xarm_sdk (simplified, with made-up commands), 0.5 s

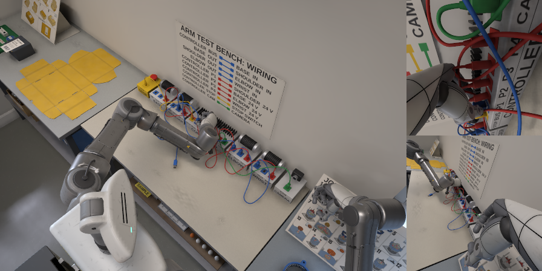R 560 -332 1122, -25 23 -94, 68 74 1, 10, tips 17 32 122, 18 70 124, 6 47 80, -11 43 71. L 724 326 876, 6 84 -53, -100 3 -5, 3, tips 16 -36 135, 17 -61 137, 7 -49 67, -11 -46 60. Base. Camera 0 -364 2058, 45 41 -79, 68 -73 0
right.set_servo_cartesian([559.6, -332.1, 1122.0, 179.7, -19.8, 137.6])
right.set_gripper_position(84)
right.move_thumb(16.6, 31.9, 122.1)
right.move_index(18.1, 69.9, 123.9)
right.move_middle(6.4, 46.9, 80.3)
right.move_ring(-10.7, 43.4, 71.3)
left.set_servo_cartesian([723.7, 325.9, 875.7, -174.2, 57.5, -87.1])
left.set_gripper_position(23)
left.move_thumb(16.1, -36.0, 134.8)
left.move_index(17.1, -61.2, 136.5)
left.move_middle(7.2, -48.7, 67.0)
left.move_ring(-11.5, -46.5, 60.3)
base.move(0.0, 0.0, 0.0)

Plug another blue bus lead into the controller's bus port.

right.set_servo_cartesian([561.6, -331.5, 1121.2, 179.8, -19.8, 137.6])
right.move_thumb(16.8, 32.1, 121.9)
right.move_index(18.0, 69.2, 123.8)
right.move_middle(6.3, 47.2, 80.7)
left.set_servo_cartesian([726.2, 332.0, 863.5, -175.2, 57.4, -88.1])
left.set_gripper_position(0)
left.move_thumb(21.1, -75.0, 115.8)
left.move_index(25.0, -21.5, 114.6)
left.move_middle(7.2, -48.4, 67.7)
left.move_ring(-11.5, -46.4, 60.3)
